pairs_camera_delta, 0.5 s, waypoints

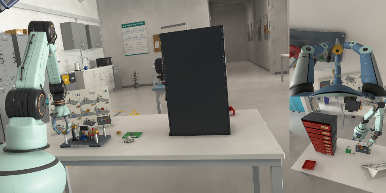R -454 196 1514, 12 98 16, -75 -2 66, 37, tips 0 -27 146, 23 13 146, -23 13 146. Base. Camera 472, -12 -98 -16

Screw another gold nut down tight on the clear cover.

position x=+0 y=+0 z=+0 rotation rx=+0.0 ry=+0.2 rz=+0.0 grip=-13 thumb thumb_x=+0 thumb_y=+7 thumb_z=+0 index index_x=-6 index_y=-3 index_z=+0 middle middle_x=+6 middle_y=-3 middle_z=+0 | base forward=+0 left=+0 turn_left=+0.0
